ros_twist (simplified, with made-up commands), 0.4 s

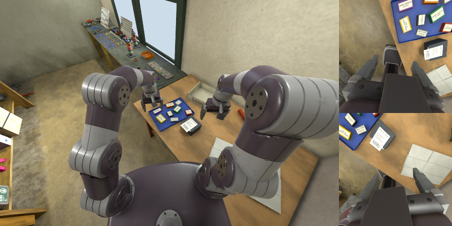R 334 -277 352, 3 -2 -100, -16 -99 2, 94. L 476 31 298, 0 0 -100, 0 -100 0, 94. Base. Camera 14 -9 853, 60 -8 -80, -13 -99 0

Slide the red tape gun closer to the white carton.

right_twist: {linear: {x: 0.063, y: -0.221, z: -0.140}, angular: {x: -0.11, y: -0.36, z: -1.46}}
right_gripper: {position: 0.090}
left_twist: {linear: {x: 0.001, y: -0.002, z: -0.001}, angular: {x: 0.00, y: 0.00, z: 0.00}}
left_gripper: {position: 0.094}
cmd_vel: {linear: {x: 0.000, y: 0.000}, angular: {z: 0.000}}
